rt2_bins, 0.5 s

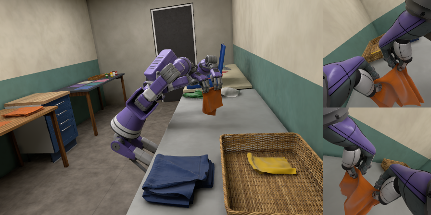R 500 -84 248, 16 -1 -99, 74 -66 13, 0, tips 16 44 122, 21 58 125, 4 59 125, -12 54 121. L 564 -38 249, -3 -15 -99, -37 92 -12, 0, tips 17 -45 122, 21 -58 125, 4 -58 124, -12 -54 121. Base. Camera 561 -1602 608, -23 93 -28, 97 20 -12

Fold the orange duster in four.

0 151 124 145 123 124 172 255 128 128 128 128 128 128 128 127 127 128 127 128 141 134 145 121 124 172 253 128 128 128 128 128 128 128 128 128 128 128 128 128 128 128
